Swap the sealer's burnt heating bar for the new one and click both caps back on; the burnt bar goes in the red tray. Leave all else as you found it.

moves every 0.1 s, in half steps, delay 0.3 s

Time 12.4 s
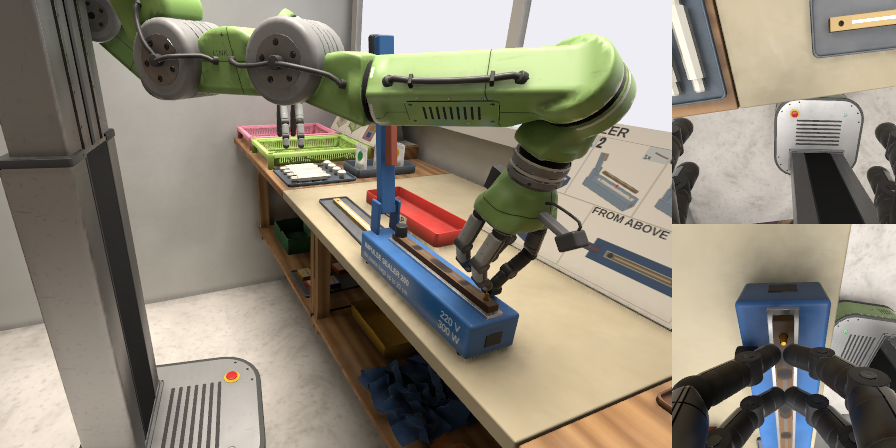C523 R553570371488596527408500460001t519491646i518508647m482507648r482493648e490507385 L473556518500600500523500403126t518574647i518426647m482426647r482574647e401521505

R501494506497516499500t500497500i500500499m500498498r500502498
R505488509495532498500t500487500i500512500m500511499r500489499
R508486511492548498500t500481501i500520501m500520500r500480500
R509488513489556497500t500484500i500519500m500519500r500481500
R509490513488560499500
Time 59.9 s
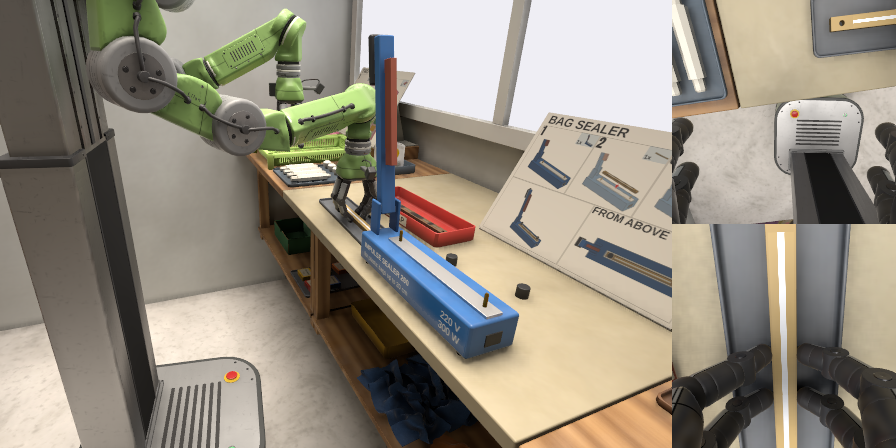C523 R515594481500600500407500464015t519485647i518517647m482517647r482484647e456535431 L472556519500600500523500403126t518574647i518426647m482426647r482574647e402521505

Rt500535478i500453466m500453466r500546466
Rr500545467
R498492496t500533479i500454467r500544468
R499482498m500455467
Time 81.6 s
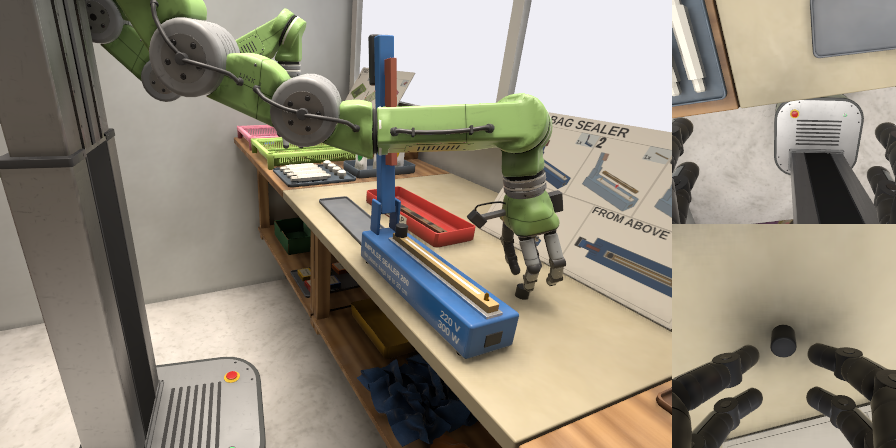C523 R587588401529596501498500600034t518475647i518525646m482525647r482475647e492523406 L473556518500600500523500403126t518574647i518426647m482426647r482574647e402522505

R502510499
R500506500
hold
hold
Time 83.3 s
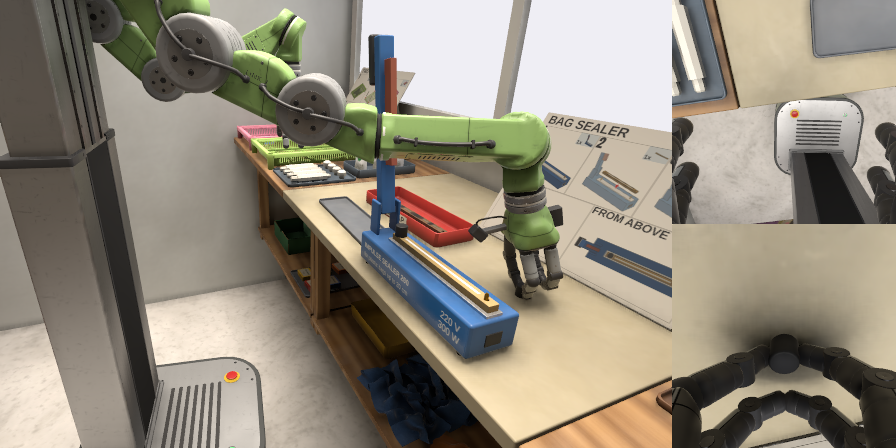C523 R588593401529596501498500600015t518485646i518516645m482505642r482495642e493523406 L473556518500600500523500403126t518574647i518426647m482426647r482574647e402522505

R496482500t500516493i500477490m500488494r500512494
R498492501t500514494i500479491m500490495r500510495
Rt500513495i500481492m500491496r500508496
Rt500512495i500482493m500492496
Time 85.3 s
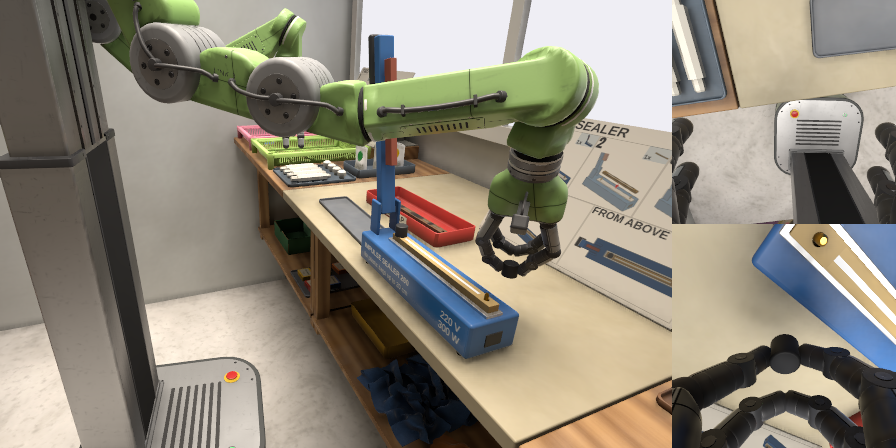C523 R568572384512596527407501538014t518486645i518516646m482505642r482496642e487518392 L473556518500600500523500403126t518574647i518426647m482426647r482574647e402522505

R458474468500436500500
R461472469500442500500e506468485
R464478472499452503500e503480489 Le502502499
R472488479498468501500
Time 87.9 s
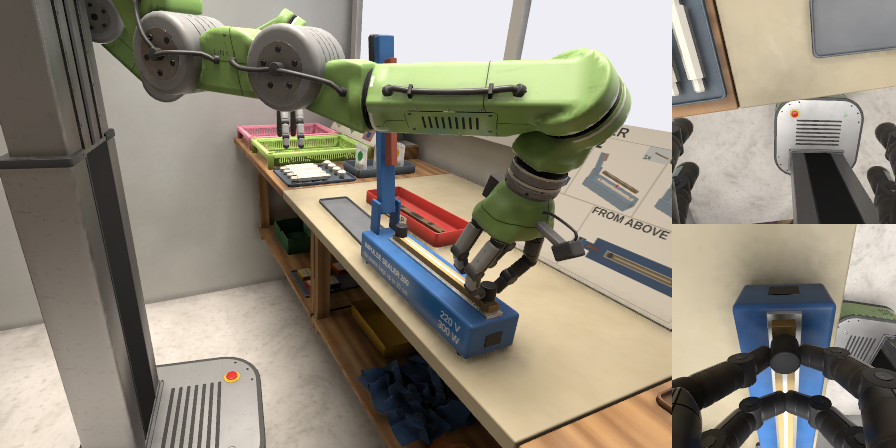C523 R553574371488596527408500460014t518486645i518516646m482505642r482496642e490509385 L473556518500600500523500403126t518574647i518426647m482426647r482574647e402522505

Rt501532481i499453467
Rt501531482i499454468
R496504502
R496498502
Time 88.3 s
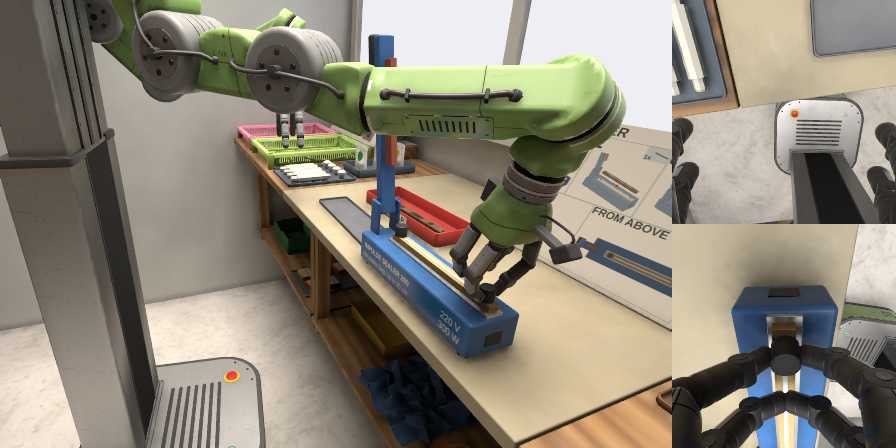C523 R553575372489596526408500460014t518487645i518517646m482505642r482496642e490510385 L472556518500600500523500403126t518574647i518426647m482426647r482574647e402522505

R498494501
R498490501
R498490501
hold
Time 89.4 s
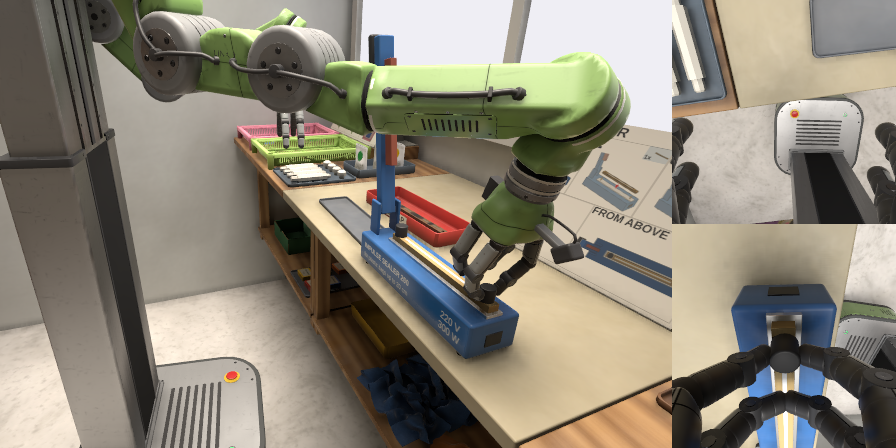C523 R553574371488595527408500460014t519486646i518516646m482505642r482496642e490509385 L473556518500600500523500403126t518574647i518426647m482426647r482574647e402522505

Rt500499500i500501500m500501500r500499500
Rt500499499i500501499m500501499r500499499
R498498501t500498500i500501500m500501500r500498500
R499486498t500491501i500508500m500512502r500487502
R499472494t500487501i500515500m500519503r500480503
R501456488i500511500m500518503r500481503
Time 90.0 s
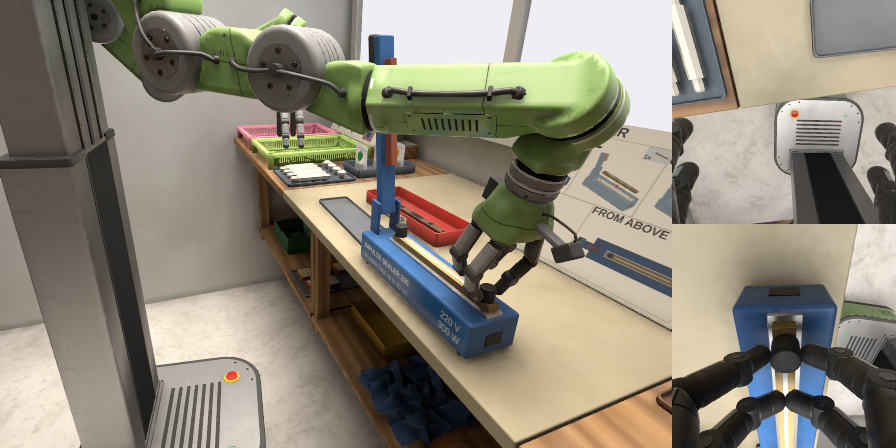C523 R554574371488596527408500460020t519483646i518520646m482508643r482493643e490509385 L473556518500600500523500403126t518574647i518426647m482426647r482574647e402522505

R501444488i500504500m500512502r500487502
R496432488m500506501
R487430489m500503500
R473440496m500502500r500498500e484486500
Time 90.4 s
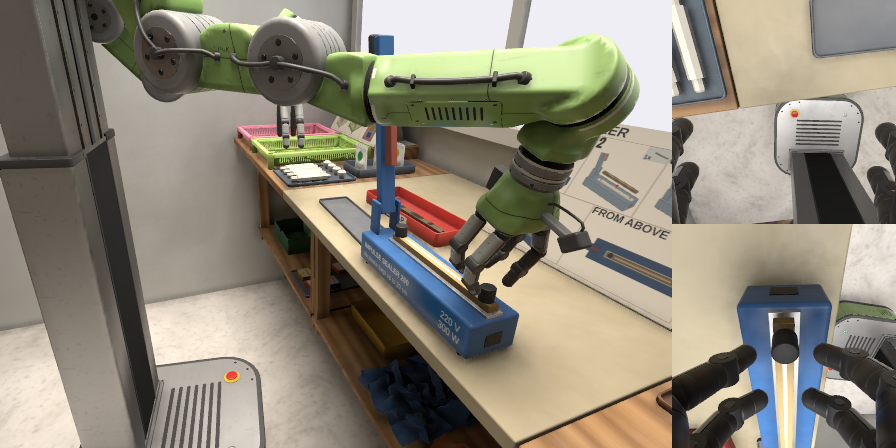C523 R554569370488596527408500460044t519471647i518531647m482524646r482477645e490506384 L473556518500600500523500403126t518574647i518426647m482426647r482574647e402522505

R463454504
R465474510
R470486512
R480496509
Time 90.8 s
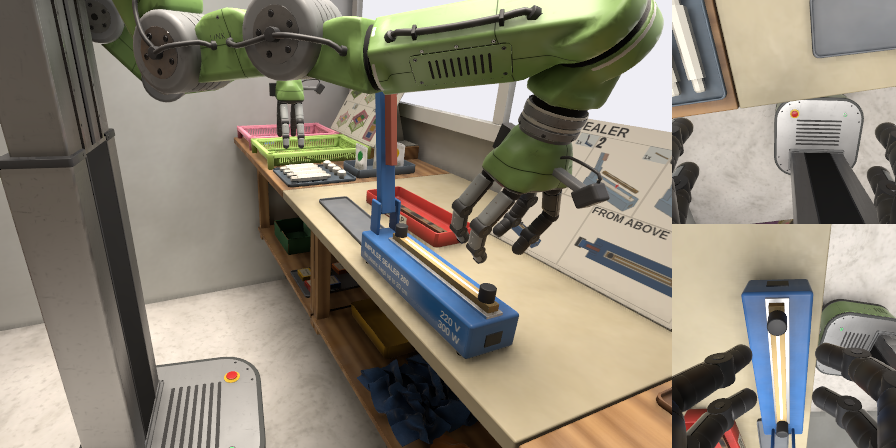C523 R552556368489596527408500460045t519470647i518531647m482530647r482470646e489500383 L473556518500600500523500403126t518574647i518426647m482426647r482574647e402522505

hold
hold
hold
hold
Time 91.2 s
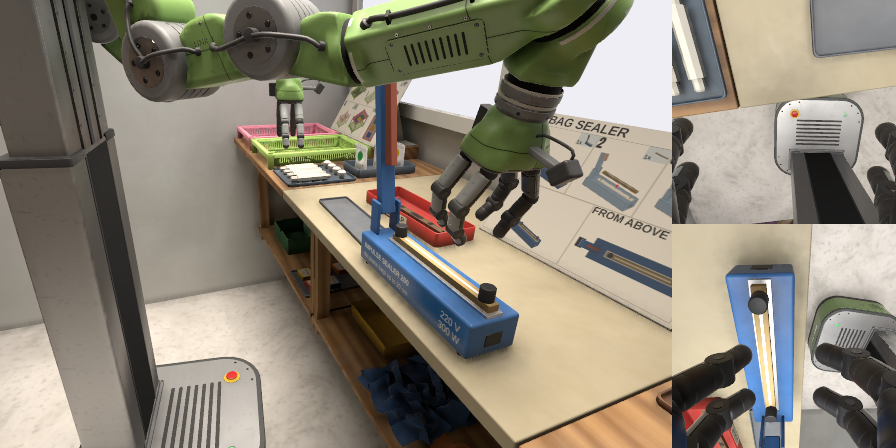C523 R546552369489596527408500460045t519470647i518531647m482530647r482469646e484500385 L472556518500600500523500403126t518574647i518426647m482426647r482574647e402522505

hold
hold
hold
hold
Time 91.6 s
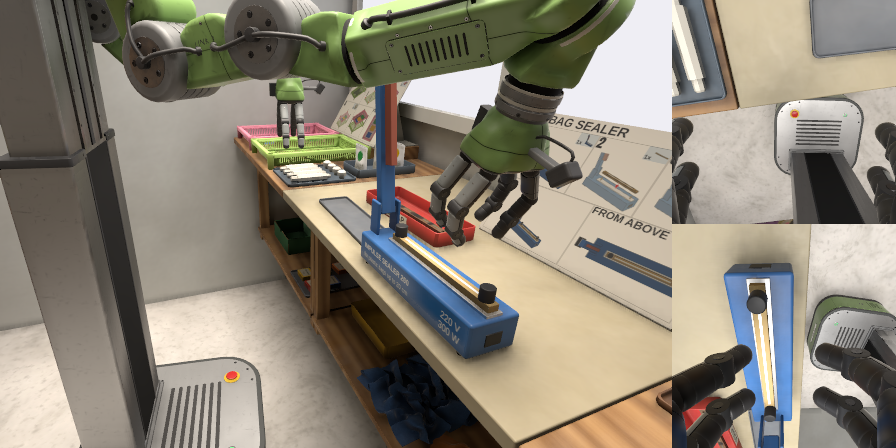C523 R546552369488596527408500460045t519470647i518531647m482530647r482469646e484500385 L473556518500600500523500403126t518574647i518426647m482426647r482574647e402522505

hold
hold
hold
hold
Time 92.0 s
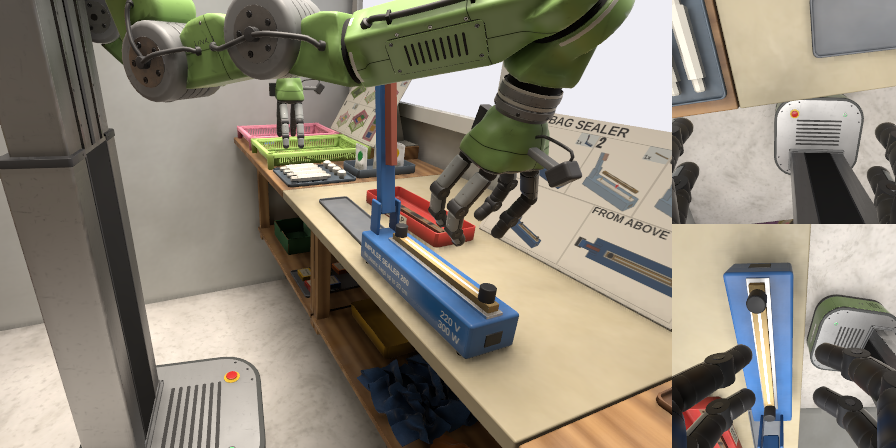C523 R546552369488596527408500460045t519470647i518531647m482530647r482469646e484500385 L473556518500600500523500403126t518574647i518426647m482426647r482574647e402522505

hold
hold
hold
hold
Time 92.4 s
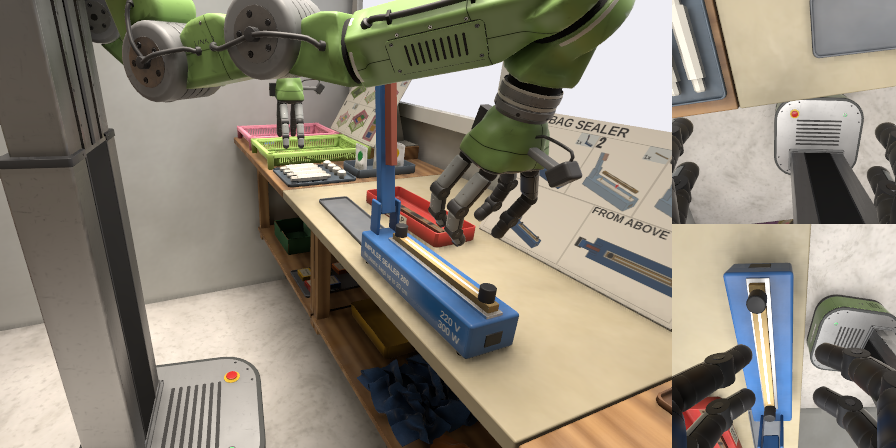C523 R546552369488596527408500460045t519470647i518531647m482530647r482469646e484500385 L473556518500600500523500403126t518574647i518426647m482426647r482574647e402522505

done
